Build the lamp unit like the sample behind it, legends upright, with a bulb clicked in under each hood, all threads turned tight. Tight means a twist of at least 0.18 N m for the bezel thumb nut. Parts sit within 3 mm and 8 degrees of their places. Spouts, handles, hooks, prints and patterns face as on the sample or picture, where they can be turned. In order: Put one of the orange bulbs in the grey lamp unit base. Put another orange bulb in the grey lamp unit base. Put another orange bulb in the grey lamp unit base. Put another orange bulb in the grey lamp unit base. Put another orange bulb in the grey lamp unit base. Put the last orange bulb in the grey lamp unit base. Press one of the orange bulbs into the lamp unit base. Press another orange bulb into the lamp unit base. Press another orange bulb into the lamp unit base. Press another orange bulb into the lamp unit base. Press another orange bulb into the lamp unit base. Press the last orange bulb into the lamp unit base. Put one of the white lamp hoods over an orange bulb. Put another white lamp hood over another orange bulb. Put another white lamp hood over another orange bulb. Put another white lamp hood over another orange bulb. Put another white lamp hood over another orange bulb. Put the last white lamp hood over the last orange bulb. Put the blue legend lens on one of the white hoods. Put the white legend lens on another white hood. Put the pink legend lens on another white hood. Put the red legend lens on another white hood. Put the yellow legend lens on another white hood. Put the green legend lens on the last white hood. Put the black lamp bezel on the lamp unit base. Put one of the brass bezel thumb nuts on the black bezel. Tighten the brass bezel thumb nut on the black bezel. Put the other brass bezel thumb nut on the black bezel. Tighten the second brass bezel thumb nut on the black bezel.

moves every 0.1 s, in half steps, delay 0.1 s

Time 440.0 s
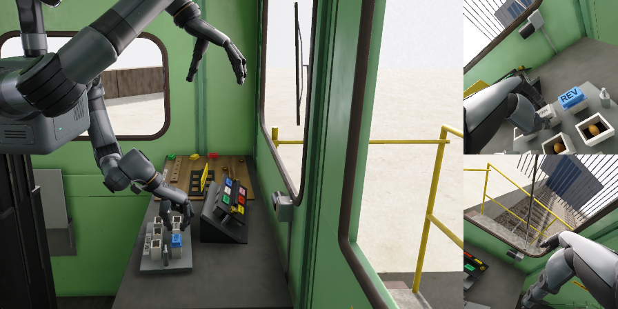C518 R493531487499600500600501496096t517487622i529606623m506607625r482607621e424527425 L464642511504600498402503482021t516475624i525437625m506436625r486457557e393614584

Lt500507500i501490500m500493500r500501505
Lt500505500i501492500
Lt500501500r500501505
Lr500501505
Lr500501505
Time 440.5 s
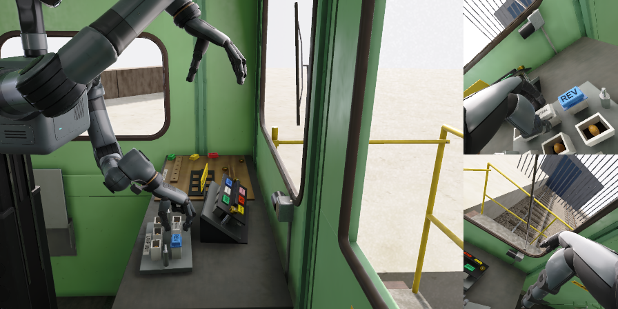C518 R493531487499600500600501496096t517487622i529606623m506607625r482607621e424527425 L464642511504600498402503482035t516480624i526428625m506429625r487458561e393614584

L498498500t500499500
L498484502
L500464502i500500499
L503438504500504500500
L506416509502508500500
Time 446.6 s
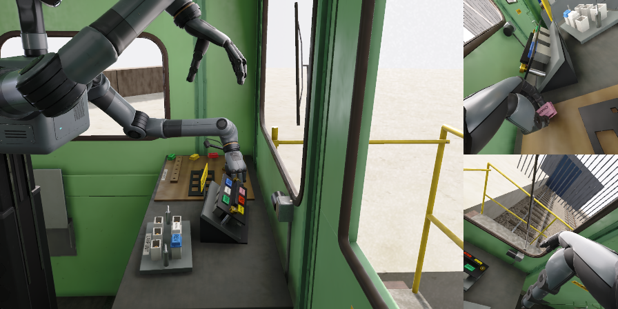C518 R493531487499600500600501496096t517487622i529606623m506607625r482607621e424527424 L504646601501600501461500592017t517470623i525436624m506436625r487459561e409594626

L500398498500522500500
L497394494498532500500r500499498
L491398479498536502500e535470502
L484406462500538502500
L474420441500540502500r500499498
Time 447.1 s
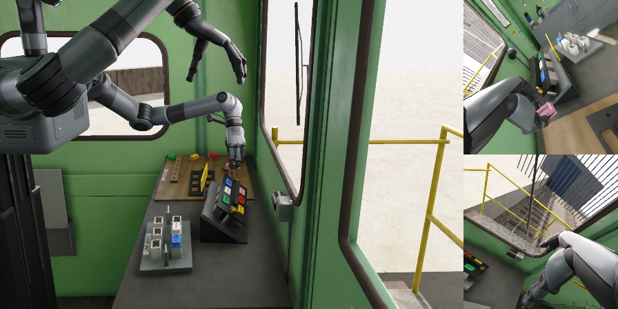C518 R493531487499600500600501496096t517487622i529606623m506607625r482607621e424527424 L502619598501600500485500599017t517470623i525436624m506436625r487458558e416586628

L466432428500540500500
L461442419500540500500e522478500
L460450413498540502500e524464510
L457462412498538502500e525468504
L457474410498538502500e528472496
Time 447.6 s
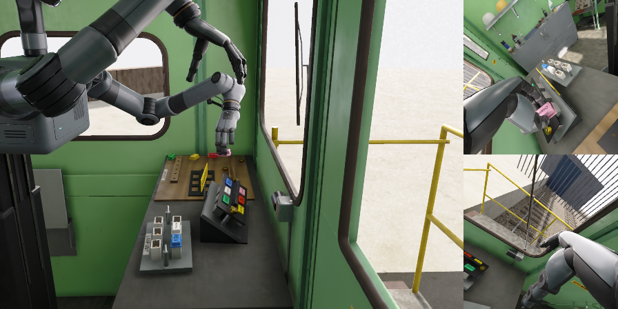C518 R493531487499600500600501496096t517487622i529606623m506607625r482607621e424527424 L494604580501600500518499598017t517470623i525436624m506436625r486458556e421581629

L454486406500538502500e528478487
L454494404500538500500e530492473
L454498402498540500500e533492466
L454500404498540500500e537484466
L454504404498538500500e535492456
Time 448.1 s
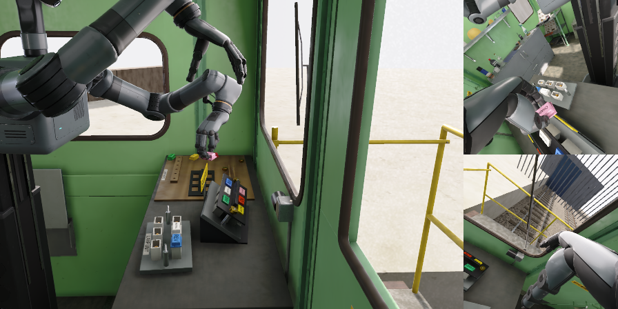C518 R493531487499600500600501496096t517487622i529606623m506607625r482607621e424527424 L481600553501600500555500584017t517470623i525436624m506436625r486458556e431575622

L454514406498538500500e532504444
L455524408500538500500e529506439
L457534410500538500500e531492442
L460544413498538500500e529492441
L460550417498538500500
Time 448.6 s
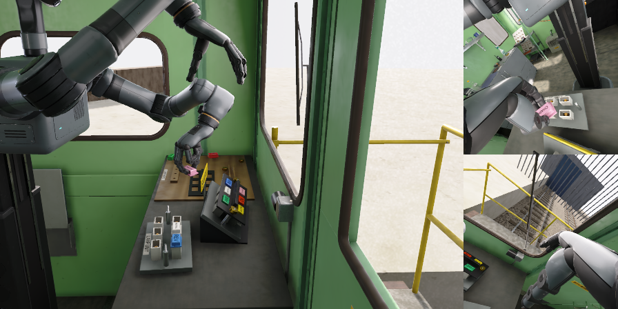C518 R493531487499600500600501496096t517487622i529606623m506607625r482607621e424527424 L470605530500600500579500562017t517470623i525436624m506436625r486458556e438575610

L461554419500538500500
L461556421500538500500
L461558421500538500500
L461558419498536500500
L463558421498530500500e507482420
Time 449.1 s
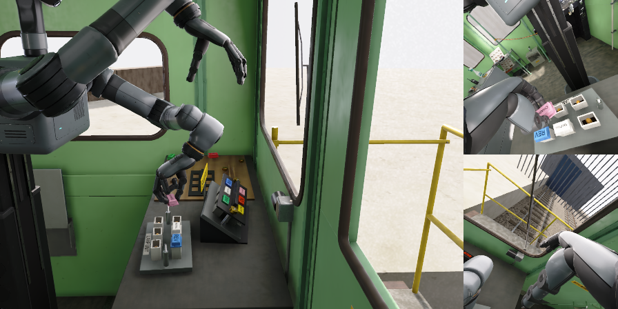C518 R493531487499600500600501496096t517487622i529606623m506607625r482607621e424527424 L458622506499600500596500527017t517470623i525436624m506436625r486458556e442577583

L467556430500522498500e513464431
L476548451e506478448
L485540472
L494528489498500500500
L498518498
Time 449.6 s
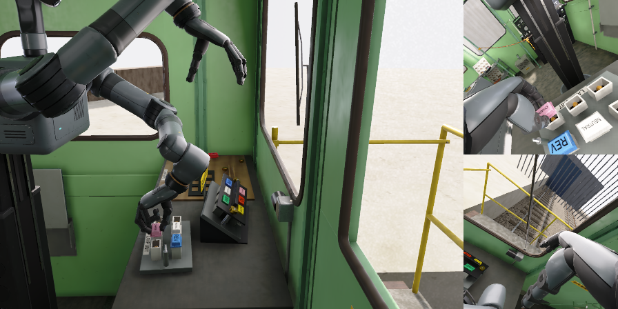C518 R493531486499600500600501496096t517487622i529606623m506607625r482607621e424527424 L451635492500600501599500514017t517470623i525436624m506436625r486458556e442574571

L500510500
L500508500
hold
hold
hold
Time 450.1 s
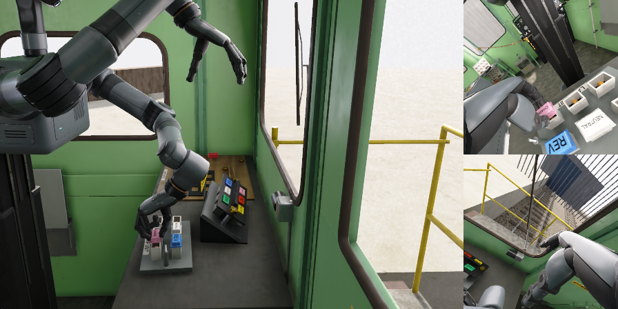C518 R493531487499600500600501496096t517487622i529606623m506607625r482607621e424527424 L452637492500600500599500514017t517470623i525436624m506436625r486458556e441575570

hold
L500500500
L500502500498502502500t501486496m500510496
L500504500497504507500
L502504500497506507500
L502506500499504504500
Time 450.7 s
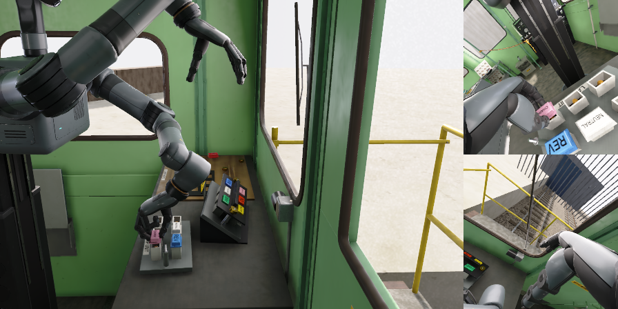C518 R493531487499600500600501496096t517487622i529606623m506607625r482607621e424527424 L452638492496600498599504511017t516470623i525436624m506436625r486458556e441575569

L500508500
L500508500
L500508500
L500510500
L500510500
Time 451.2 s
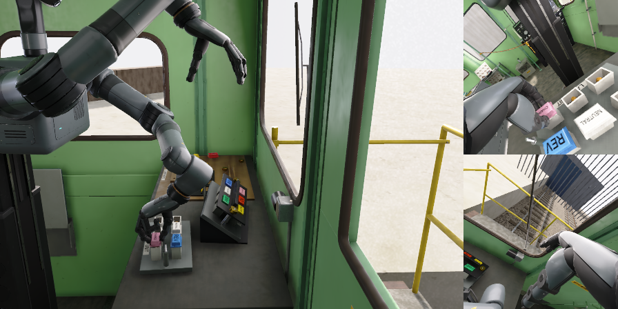C518 R493531487499600500600501496096t517487622i529606623m506607625r482607621e424527424 L452640492495600498599505510017t516470623i525436624m506436625r486458556e440575568

L500510500
L498510500
hold
L500500500
hold
L500500500
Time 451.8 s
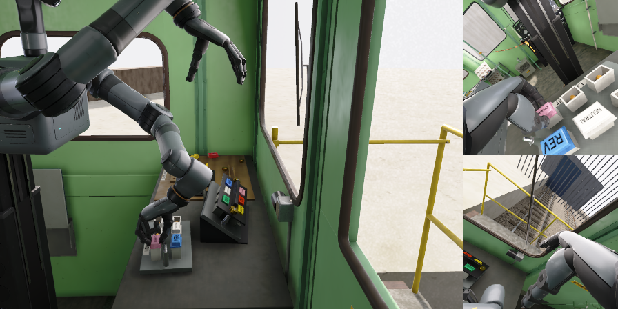C518 R493531487499600500600501496096t517487622i529606623m506607625r482607621e424527424 L452642492496600498599505510017t516470623i525436624m506436625r486458556e440576567

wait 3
Lt501491498i500504499m500507497
Lt500498500i500501500m500502500
Lt500501500i500499500m500499500
Lt500501500i500498500m500498500
Lt500502500i500498500m500497500
Lt500502500i500497500m500497500
Lt500506500i501495500m500494500r500501503
Lt501507500r500501505
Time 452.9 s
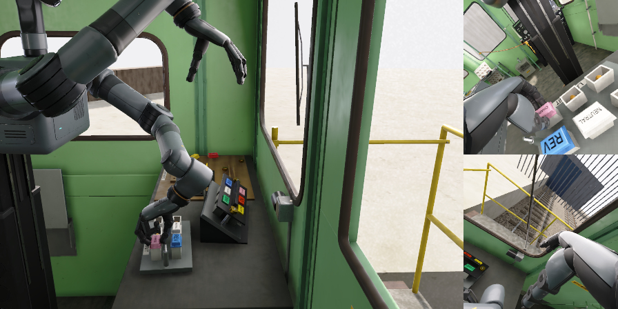C518 R493531487499600500600501496096t517487622i529606623m506607625r482607621e424527424 L452642492496600498599505510024t516473624i525433625m506433625r486458556e440576567

Lt501504500r500500506
Lr500501506
L501494504r500501505
L500478510r500501504
L502464524500498500500
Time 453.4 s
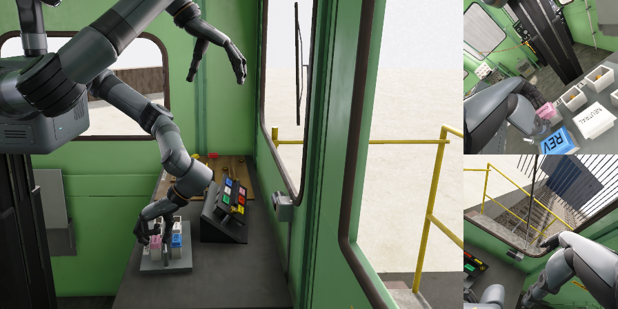C518 R493531487499600500600501496096t517487622i529606623m506607625r482607621e424527424 L452641493496600498599505510033t517478624i526429625m506428625r487459565e441576569

L507458554500490500500
L510460586500476500500
L511466608502456502500
L512470614502442502500
L512472610502434502500e463498650
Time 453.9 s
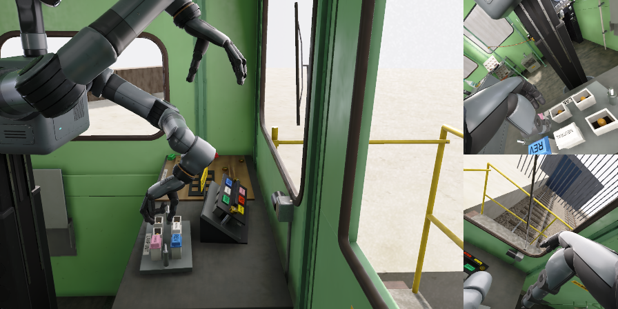C518 R493531487499600500600501496096t517487622i529606623m506607625r482607621e424527424 L454631512496600498594504534033t517478624i526429625m506428625r487459566e440577600

L510476600502432502500
L509476596503430504500
L509476596503430504500
L510478598503432504500
L512478599503432504500
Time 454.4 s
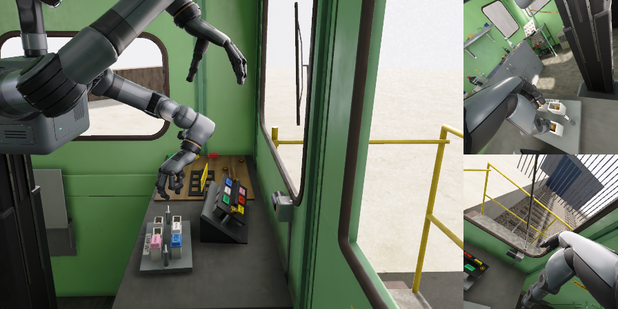C518 R493531487499600500600501496096t517487622i529606623m506607625r482607621e424527424 L457624536497600497560504580033t517478624i526429625m506428625r487459566e427575628

L512478599503432504500
L512480597502432502500
L512486597502430502500e410424567
L510492600503430504500e414412554
L510498600501432504500e418404542
